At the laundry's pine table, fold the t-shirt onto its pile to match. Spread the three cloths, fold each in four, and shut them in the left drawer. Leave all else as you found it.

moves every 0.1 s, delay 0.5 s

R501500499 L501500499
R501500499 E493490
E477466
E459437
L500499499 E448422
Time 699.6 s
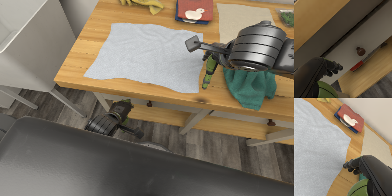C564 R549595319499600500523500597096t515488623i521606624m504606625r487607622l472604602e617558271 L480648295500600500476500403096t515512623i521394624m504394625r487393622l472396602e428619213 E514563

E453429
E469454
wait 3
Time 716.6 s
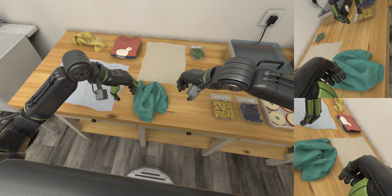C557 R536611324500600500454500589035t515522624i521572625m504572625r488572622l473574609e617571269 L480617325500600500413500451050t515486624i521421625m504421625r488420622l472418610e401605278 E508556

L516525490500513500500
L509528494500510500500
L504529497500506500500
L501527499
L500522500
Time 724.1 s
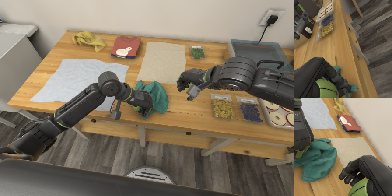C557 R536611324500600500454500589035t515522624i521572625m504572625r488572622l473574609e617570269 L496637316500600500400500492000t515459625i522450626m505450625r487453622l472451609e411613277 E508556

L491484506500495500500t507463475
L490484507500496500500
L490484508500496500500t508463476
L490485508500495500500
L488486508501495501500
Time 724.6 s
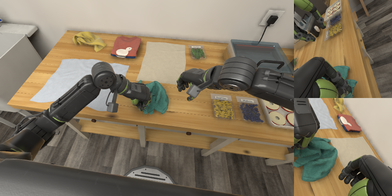C557 R536611324500600500454500589035t515522624i521572625m504572625r488572622l473574609e617570269 L494628319500600500401500485000t514453623i522452625m504448626r487453622l472451609e410610280 E508556

L487486509501496500500
L488488508500496500500
L490490507500497500500
L492493505500498500500
L495496503500498500500
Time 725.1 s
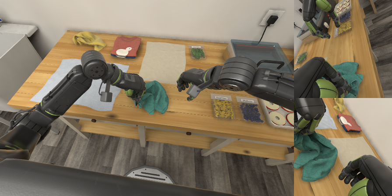C557 R536611324500600500454500589035t515522624i521572625m504572625r488572622l473574609e617570269 L489620323500600500403500476000t514453623i522452625m504448626r487453622l472451609e408606283 E508556

L497498501
hold
hold
hold
hold
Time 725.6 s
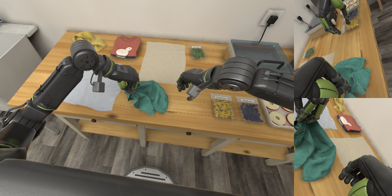C557 R536611324500600500454500589035t515522624i521572625m504572625r488572622l473574609e617570269 L484614328500600500404500471000t514453623i522452625m504448626r487453622l472451609e405603284 E508556

L501496499501500499500
L502492501501500498500
L502486502502499496500
L503481503502498494500
L504476504503498493500
L504474505503498492500
L504473505503498492500e510499508
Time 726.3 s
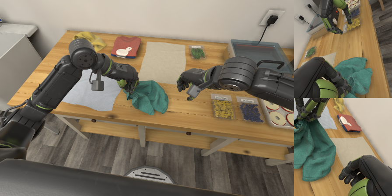C557 R536611324500600500454500589035t515522624i521572625m504572625r488572622l473574609e617570269 L483613328501600500405501470000t514453623i522452625m504448626r487453622l472451609e405602285 E508556

L504473505503498492500
L505473506503498492500
L505473506503498492500
L504473505503498492500
L504473505503498492500
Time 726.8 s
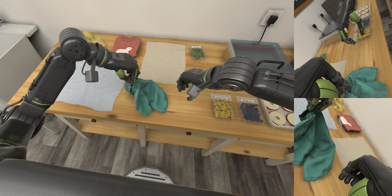C557 R536611324500600500454500589035t515522624i521572625m504572625r488572622l473574609e617570269 L486601331513599505407514467000t514453623i522452625m504448626r487453622l472451609e405601287 E508556

L504473505504498492500
L504473505504498491500
L505474504504498491500
L505473505504497490500
L504473505505497490500
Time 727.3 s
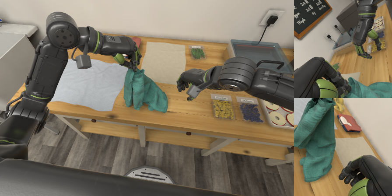C557 R536612324500600500454500589035t515522624i521572625m504572625r488572622l473574609e617571269 L489587335527596511411529465000t514453623i522452625m504448626r487453622l472451609e408599290 E508556

L504474505505498490500
L504474505505498490500
L504474505505498490500
L504474505505498491500e515500508
L505474504505498491500
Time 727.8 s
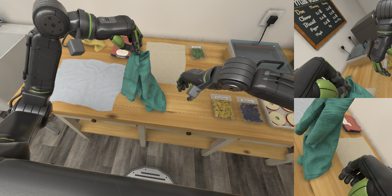C557 R536612324500600500454500589035t515522624i521572625m504572625r488572622l473574609e617571269 L492572339542589519419546464000t514453623i522453625m504448626r487453622l472451609e411598294 E508556

L504476504504498491500
L503480503503498493500
L502486502503499495500
L502491501502499496500
hold
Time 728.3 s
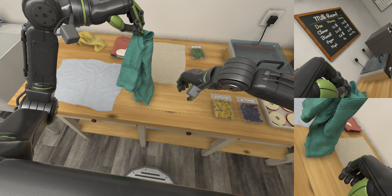C557 R536611324500600500454500589035t515522624i521572625m504572625r488572622l473574609e617571269 L495558343556578528429562466000t514453623i522453625m504448626r487453622l472451609e415597296 E508556

L500498498
hold
hold
hold
hold
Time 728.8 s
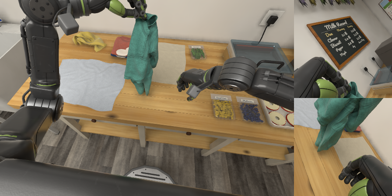C557 R536611324500600500454500589035t515522624i521572625m504572625r488572622l473574609e617571269 L497550345563571532437571467000t513453623i522453625m504448626r487453622l472451609e419597299 E508556

hold
hold
hold
hold
hold
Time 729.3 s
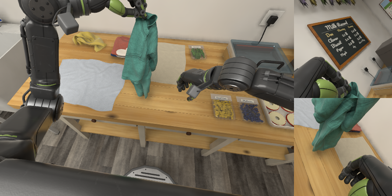C557 R536611324500600500454500589035t515522624i521572625m504572625r488572622l473574609e617571269 L497549345563571533437571467000t513453623i522453625m504448626r487453622l472451609e419597299 E508556

hold
hold
hold
hold
hold
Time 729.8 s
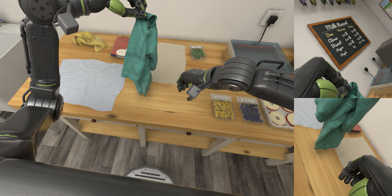C557 R536611324500600500454500589035t515522624i521572625m504572625r488572622l473574609e617571269 L497549345563571533437571467000t513453623i522453625m504448626r487453622l472451609e419597299 E508556

hold
hold
hold
hold
hold
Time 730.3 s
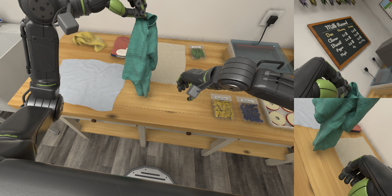C557 R536611324500600500454500589035t515522624i521572625m504572625r488572622l473574609e617571269 L497549345563571533437571467000t513453623i522453625m504448626r487453622l472451609e419597299 E508556

hold
hold
hold
hold
hold
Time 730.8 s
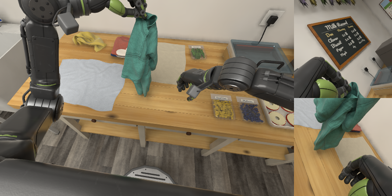C557 R536611324500600500454500589035t515522624i521572625m504572625r488572622l473574609e617571269 L497549345563571533437571467000t513453623i522453625m504448626r487453622l472451609e419597299 E508556

hold
hold
hold
hold
hold
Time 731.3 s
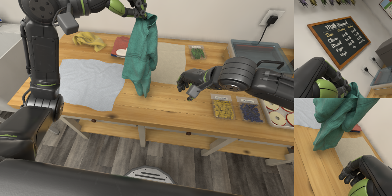C557 R536611324500600500454500589035t515522624i521572625m504572625r488572622l473574609e617571269 L497549345563571533437571467000t513453623i522453625m504448626r487453622l472451609e419597299 E508556

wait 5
R501500498 L494500500
R503499498500499500500 L488500503500498500500
R505498498 L480500506500496501500
R508497497500498500500 L474500507499495502500
R510497497 L469500509499494502500
R512497497500498500500 L469500509499494502500
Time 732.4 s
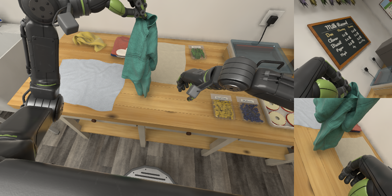C557 R536611324500600500454500589035t515522624i521572625m504572625r488572622l473574609e617571269 L497549345563571533437571467000t513453623i522453625m504448626r487453622l472451609e419597299 E508556

R513497498500498500500 L471500509499493502500
R514498498500498500500 L475500508499493502500
R514498498500498500500 L480501507499493502500
R514499498500497500500 L484501506499493502500
R515499499500497500500 L489501504499493502500
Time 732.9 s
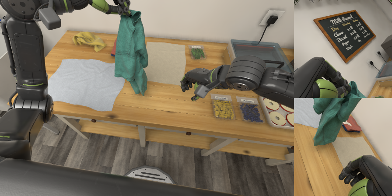C557 R541610324500600500451500587035t515522624i521572625m504572625r488572622l473574609e621569264 L482550351557573537439568460000t514453623i522453625m504448626r487453622l472451609e411595296 E508556

R516500499500498500500 L494502503499493502500
R516500499500498500500 L499508502497493504500e505500504
R517500499500497500500 L502514502495494505500
R517500500500496500500 L504521501494495506500
R517500500500496500500 L505527501494495506500
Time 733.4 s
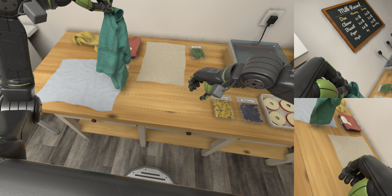C557 R548609324500600500448500585035t515522624i521572625m504572625r488572622l473574609e624567259 L472550355551576542442566452000t514452622i522453625m504448626r487453622l472451609e406593294 E508556

R516500501500497500500 L506526499495495505500
R514500501500497500500 L507522498496496504500
R514499501500497500500 L509519498496497504500
R514498501500498500500 L511518498496498503500
R514498501500498500500 L514517497496498503500
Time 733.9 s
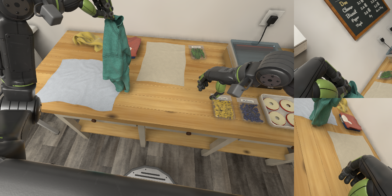C557 R557609324500600500443500582035t515522624i521572625m504572625r488572622l473574609e627565252 L472558357539583541443556441000t514452622i522452625m504448626r487453622l472451609e405593294 E508556

R513499500500497500500 L517518496496498503500
R513499500500497500500 L519516495497498503500
R513498501500497500500 L520516495496498503500
R512498501500497500500 L521515495496498503500
R511498501500497499500 L522515495496497503500
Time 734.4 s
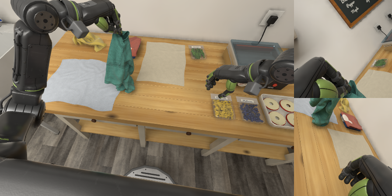C557 R565608326500600500439500579035t515522624i521572625m504572625r488572622l473574609e629564247 L477570357531588536443547433000t514452622i522452625m504448626r487453622l472451609e407596293 E508556

R511498501500497499500e499499505 L522515495497497503500
R511497502501497500500e499498505 L522516495497498503500
R510498502501498500500 L523516494496498502500
R509499502500498500500 L523515494496498502500
R509499503500497500500 L522515495496498503500
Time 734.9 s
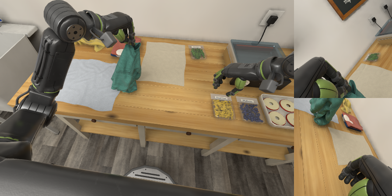C557 R572608327500600500434500575035t515522624i521572625m504572625r488572622l473574609e630563244 L489579355524593530443538427000t514451622i522452625m504448626r487453622l472451609e416598296 E508556

R509499503500497500500 L521515495496498503500
R508499503500497500500 L521516495497498503500
R507499503500497500500 L519516495497498502500
R507500504500497500500 L518516495497498502500
R507500504500497500500 L518516496497498502500t507465477
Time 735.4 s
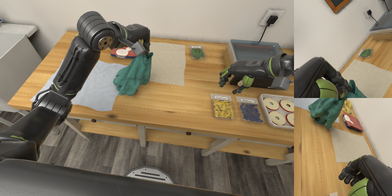C557 R578607329500600500431500572035t515522624i521572625m504572625r488572622l473574609e631561243 L500587352518595525444531423000t514451622i522452625m504448626r487453622l472451609e424600298 E508556

R507500504500497500500 L519516496497498502500
R506499504500497500500 L519516495496498502500
R506500505500497500500 L518516495496498502500e514498503
R506500505500497500500 L518516496497498501500e509494505
R506500505500497499500 L518515496497499501500e511496504
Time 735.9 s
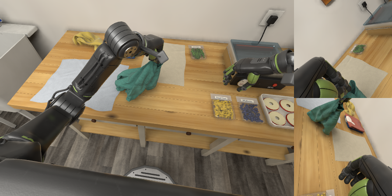C557 R582607331500600500427500568035t515522624i521572625m504572625r488572622l473574609e630562244 L510595350513597519446523419000t514451622i522452625m504448626r487453622l472451609e433602299 E508556

R506499505 L518515496497499502500e516499502
R506499506500498500500 L518515495497498502500
R506499506500497500500 L519516495497498502500
R505500506501497500500 L519516495497498501500
R504499506501497500500 L518516495497498501500
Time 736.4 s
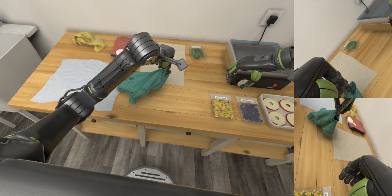C557 R587607334500600500423500564035t515522624i521572625m504572625r488572622l473574609e629562247 L521605348509599514448516416000t514451622i522452625m504448626r487453622l472451609e440602300 E508556

R505500507500497500500 L518516496497498502500
R505499507500497500500 L518516496497498502500
R504500507500497500500 L519515496497498502500
R503500507500497500500 L518515495497499501500e516492503
R502500506500497499500 L516513495497499501500e511487508
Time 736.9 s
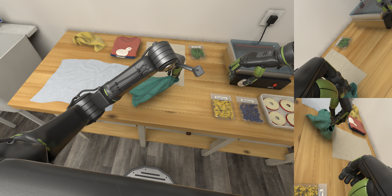C557 R590607339500600500420500560035t515522624i521572625m504572625r488572622l473574609e627563251 L532614346505600507451509414000t514451622i522452625m504448626r487453622l472451609e451603299 E508556

R502499505 L513511496498499501500e509486509
R501499503500499500500 L509507497499499501500e508489507
R500499502 L506504497499499500500e506491505
hold
L500500498
